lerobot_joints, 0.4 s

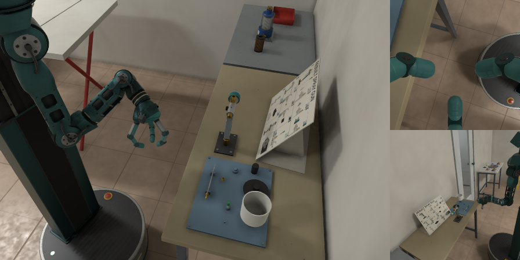R joints -68 -4 126 -61 -96 -147, 319 165 940, 35 -34 -87, -94 -12 -33, 49, tips 0 -33 138, 29 17 138, -28 16 138. Torso joints 718. Base. Camera 818 -377 1735, -36 61 -70, 85 53 2
{"j1.pos": -67.8, "j2.pos": -3.8, "j3.pos": 125.6, "j4.pos": -61.5, "j5.pos": -96.2, "j6.pos": -146.6, "grip.pos": 33, "thumb_x.pos": 0.0, "thumb_y.pos": -32.9, "thumb_z.pos": 137.8, "index_x.pos": 28.7, "index_y.pos": 16.6, "index_z.pos": 137.6, "middle_x.pos": -28.4, "middle_y.pos": 16.4, "middle_z.pos": 137.9, "t1.pos": 717.6, "forward.pos": 0.0, "left.pos": 0.0, "turn_left.pos": 0.0}

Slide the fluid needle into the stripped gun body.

{"j1.pos": -67.8, "j2.pos": -3.9, "j3.pos": 125.9, "j4.pos": -61.5, "j5.pos": -96.3, "j6.pos": -146.6, "grip.pos": 34, "thumb_x.pos": 0.0, "thumb_y.pos": -32.8, "thumb_z.pos": 137.9, "index_x.pos": 28.7, "index_y.pos": 16.4, "index_z.pos": 138.3, "middle_x.pos": -28.7, "middle_y.pos": 16.4, "middle_z.pos": 138.0, "t1.pos": 717.6, "forward.pos": 102.9, "left.pos": -6.9, "turn_left.pos": -8.2}
